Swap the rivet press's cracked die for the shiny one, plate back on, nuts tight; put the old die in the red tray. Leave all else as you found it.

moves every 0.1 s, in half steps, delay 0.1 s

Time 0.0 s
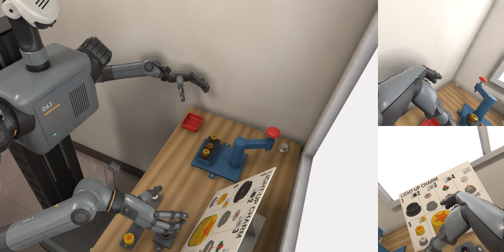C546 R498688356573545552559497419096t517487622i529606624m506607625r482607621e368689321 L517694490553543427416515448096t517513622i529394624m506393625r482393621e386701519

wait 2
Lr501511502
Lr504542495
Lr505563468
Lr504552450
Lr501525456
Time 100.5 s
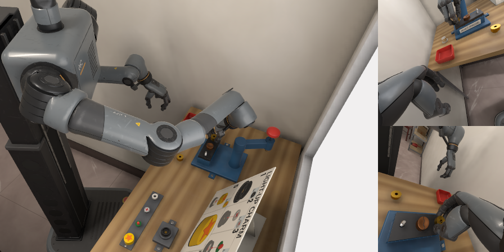C546 R538714447500600500445500584017t517529623i525563624m506564624r486543556e491642373 L477721499491600499401491492041t517482623i526425624m506425625r487460567e369677501

R502490501t500499500i500502500m500502500
R500490500500530500500t500499500i500502500m500502500e496490463
R500492500500572500500t500497500i500503500m500504500e489486424
R497496497500590500500t499496500i500505500m500504500r500499505
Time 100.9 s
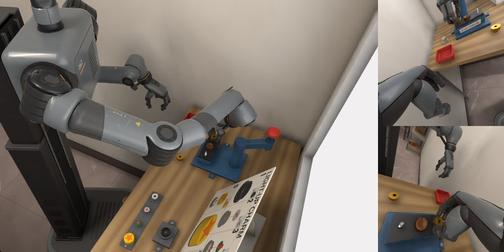C546 R538713448500600500453500588022t518527624i525566624m506566625r487542556e491641370 L477721499491600499401491491041t517482623i526425624m506425625r487460567e369677501

R497498497500586500500i500505500r500498507
R496500499502580501500i500502500m500502500r500499508
R497500503502578501500r500500506e479506457
R497500503502576501500
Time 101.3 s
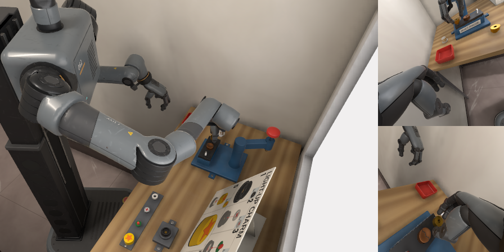C546 R538712447500600499514501599030t517523624i526571624m506570625r487540563e487637355 L477721499491600499401491491041t517482623i526425624m506425625r487460567e369677501

R497500501502576501500r500500502
R497500501501582498500
R499502502501598498500
R501502503501612498500
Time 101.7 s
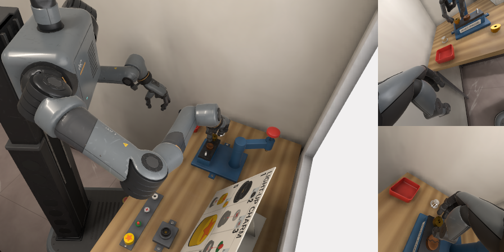C546 R537712447499600499565501576031t517523624i526570624m506571625r487540566e482645350 L477721499491600499401491491041t517482623i526425624m506425625r487460567e369677501

R503502503500620500500
R504500501498622499500e496558590
R502500501498622499500
R502504501498622499500e498536620
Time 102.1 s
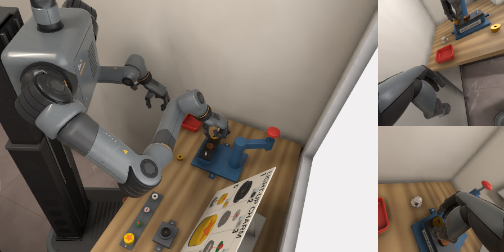C546 R538712448499600501600501501031t517523624i526570624m506571625r487540566e478661363 L477721499491600499401491491041t517482623i526425624m506425625r487460567e369677501

R500510500497622501500
R498510499497604501500
R496508501497558501500
hold
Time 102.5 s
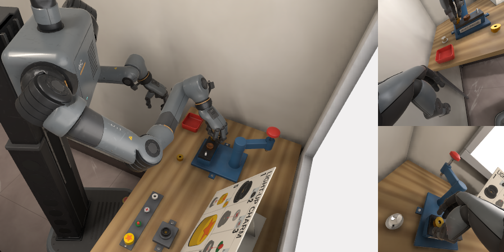C546 R538713448500600501567501426031t517523624i526570624m506571625r487540566e477667387 L477721499491600499401491491041t517482623i526425624m506425625r487460567e369677501

R499500497497502501500
hold
hold
R499504502t500505500i500496500m500495500
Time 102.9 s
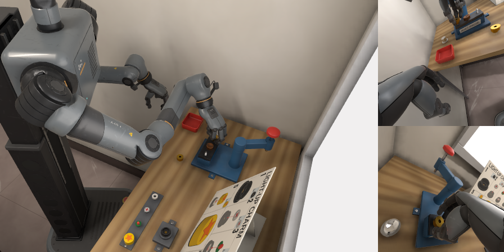C546 R538713448500600500560500420031t517523624i526570624m506571625r487540566e476667390 L477721499491600499401491491041t517482623i526425624m506425625r487460567e369677501

hold
R499504497t500505500i500496500m500495500
R499504497t500504500i500496500m500495500
Rt500499500i500496500m500495500
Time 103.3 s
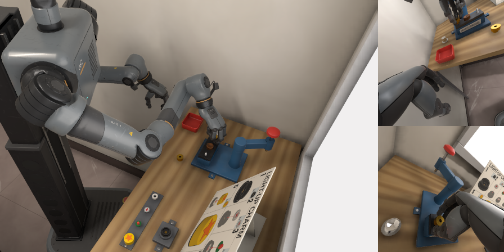C546 R538714448500600500560500420022t517527624i525566624m506566625r487540566e476667390 L477721499491600499401491491041t517482623i526425624m506425625r487460567e369677501

R500502500500492500500i500501500m500495500
R500500500500456500500t500507498i500498499m500498498e509494450
R500500500500418500500t501518495i499493498m500494497r500500498
R498500499502394501500t502521494i499490497m500492496r500500497
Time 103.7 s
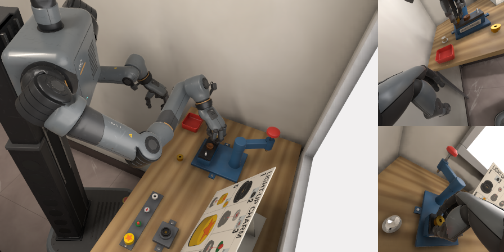C546 R538714448500600499570500429020t517527624i525566624m506563625r487540566e477667386 L477721499491600499401491491041t517482623i526425624m506425625r487460567e369677501

R498498499502382501500t502521493i499489497m500490496e506468381
R498498499500378500500t503523492i499488496m500489495r500500497
R498498499500378500500t503524491i499486496m500488495r500500497e506444405
R497498501502378501500
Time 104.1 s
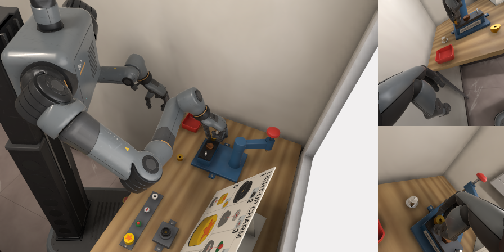C546 R538714448500600499600500504016t517530623i525565624m506562624r487540563e478661362 L477721499491600499401491491041t517482623i526425624m506425625r487460567e369677501

R497498501502382501500r500500497
R497498501502400501500
R497500501501416503500
R497500501499426502500i499485495r500501498
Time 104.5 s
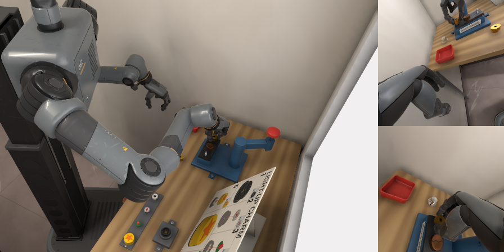C546 R538714447500600499570500572016t517531623i525565625m506563624r487541560e482646351 L477721499491600499401491491041t517482623i526425624m506425625r487460567e369677501

R498500499500428500500
R498500499500430500500
R500498500499430502500r500501498
R499498502499422502500e511532555
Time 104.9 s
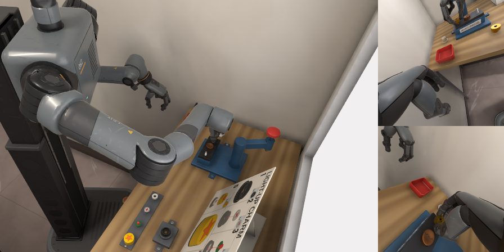C546 R538714447501600500515500599016t517531623i525565624m506562624r487541558e488635355 L477721499491600499401491491041t517482623i526425624m506425625r487460567e369677501

R499498502500404500500
R497498501500404500500
R497498501500440500500
hold
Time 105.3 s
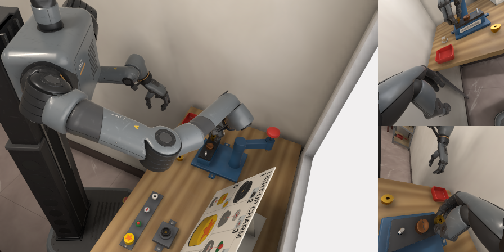C546 R538714447500600500453500588016t517530623i525565624m506562624r486542556e491641370 L477721499491600499401491491041t517482623i526425624m506425625r487460567e369677501

hold
R496496499t502523492i499488496m500491496
R498494499t501510497i500495498m500496498
R498490499t501500500i500501500m500499500
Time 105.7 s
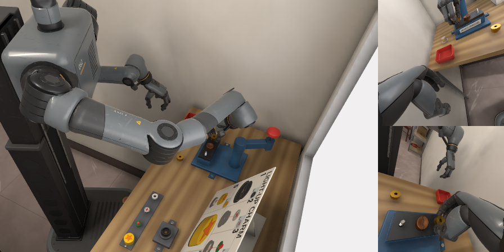C546 R538714448500600500445499584016t516530623i525564624m506561624r486542556e491641373 L477721499491600499401491491041t517482623i526425624m506425625r487460567e369677501

R498488499498508499500t501499500m500501500
R498486499499544497500t500499500i500502500m500501500
R499490497499580497500t500499499i500502500m500502499
R497496497500590500500t500498499i500504500m500504499e481482415
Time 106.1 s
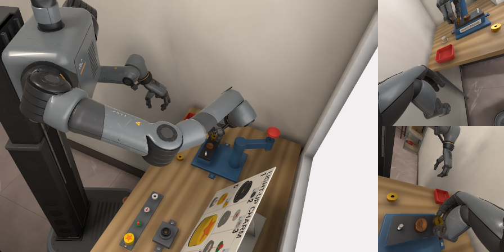C546 R538712448500600499457501590021t516526623i525565624m506563625r486542556e490640369 L477721499491600499401491491041t517482623i526425624m506425625r487460567e369677501

R499500497502586501500t501496500i500504500m500507499r500499505
R498500499503580499500m500507500r500498506e481494447
R497500503503578499500t500498501m500505501r500498507e473524457
R497500503503578499500m500501501r500499506
